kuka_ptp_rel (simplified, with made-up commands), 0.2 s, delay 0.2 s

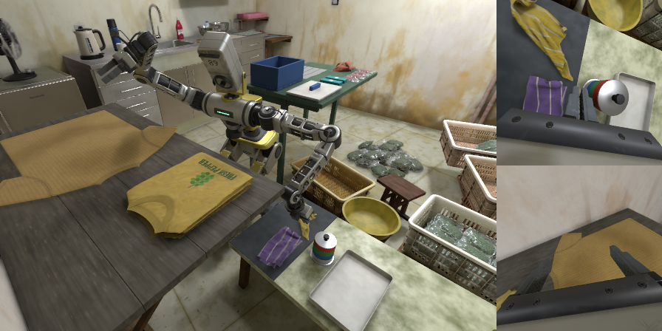R joints 130 33 -77 87 60 -106 -120, 515 -226 750, 81 -35 -46, -39 -92 1, 110. L joints 71 91 -104 105 74 -84 10, 219 521 156, -38 24 -89, 20 96 18, 4. Torso joints 116. Base. Camera 1018 773 1003, -68 -47 -56, -56 83 -2

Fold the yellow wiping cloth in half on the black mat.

R: PTP_REL {A1 -0.23, A2 0.22, A3 -0.04, A4 0.53, A5 -0.03, A6 0.01, A7 0.33}
L: PTP_REL {A1 -0.79, A2 -0.57, A3 -0.62, A4 -0.20, A5 -0.29, A6 1.25, A7 0.72}
L: GRIP(7.1)
SET_torso({t1 2.4})
